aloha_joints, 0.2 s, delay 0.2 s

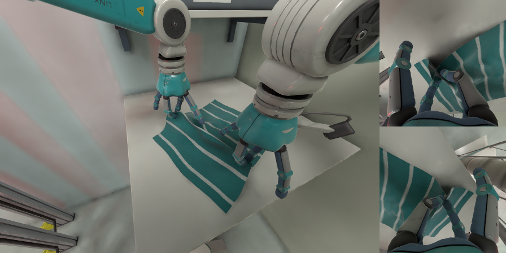R joints 58 43 -77 127 -117 88 163, 298 -144 71, 1 -1 -100, -36 93 -1, 0, tips 0 -4 124, 75 0 122, 0 9 124, -83 0 119. L joints 82 14 -89 68 -93 72 37, 474 0 68, 1 1 -100, 84 -55 1, 0, tips 0 3 123, 75 0 122, 0 -8 122, -85 0 118. Torso joints 497. Base. Head -6 42. Camera 160 -10 297, 74 -8 -67, -10 -99 0
[1.437, 0.247, -1.562, 1.183, -1.624, 1.249, 0.651, 0.00, 0.000, 0.003, 0.123, 0.075, 0.000, 0.122, 0.000, -0.008, 0.122, -0.085, 0.000, 0.118, 1.015, 0.753, -1.352, 2.212, -2.042, 1.535, 2.850, 0.00, 0.000, -0.004, 0.124, 0.075, 0.000, 0.122, 0.000, 0.009, 0.124, -0.083, 0.000, 0.119, 0.497, 0.000, 0.000, 0.000, -0.104, 0.734]

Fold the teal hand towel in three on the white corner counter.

[1.522, 0.523, -1.509, 1.659, -1.595, 1.327, 1.284, 0.00, 0.000, -0.023, 0.101, 0.075, 0.000, 0.122, 0.000, 0.028, 0.091, -0.086, 0.000, 0.117, 1.184, 0.856, -1.253, 2.235, -1.794, 1.557, 2.375, 0.00, 0.000, 0.024, 0.101, 0.076, 0.000, 0.121, 0.000, -0.029, 0.090, -0.083, 0.000, 0.119, 0.497, 0.000, 0.000, 0.001, -0.104, 0.733]
